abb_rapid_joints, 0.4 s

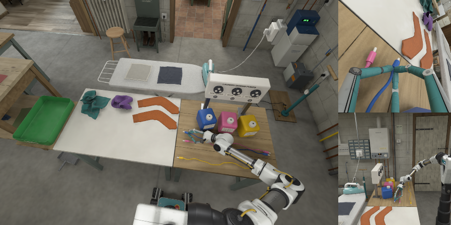R joints 50 54 -83 107 82 -20 33, 571 -70 43, 34 73 -59, 91 -10 40, 3, tips 0 -11 199, 4 2 198, -6 5 200. Torso joints 456. Base. Camera 46 0 1147, 52 8 -85, 15 -99 -1
MoveAbsJ [49.8,54.5,-83.2,106.6,81.8,-20.1,32.8], vmax, fine, tool0;
g_MoveTo 2.9;
Set_thumb [0.0,-10.9,198.7];
Set_index [4.2,2.2,197.7];
Set_middle [-5.9,5.4,199.7];
Set_torso [455.5];
Set_base [0.0,0.0,0.0];

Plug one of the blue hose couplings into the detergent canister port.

MoveAbsJ [51.9,48.8,-83.6,98.6,100.9,-25.3,10.5], vmax, fine, tool0;
g_MoveTo 0.0;
Set_thumb [0.0,-6.8,197.6];
Set_index [3.0,2.1,197.6];
Set_middle [-0.4,0.1,197.0];
Set_torso [454.3];
Set_base [0.0,0.2,0.0];
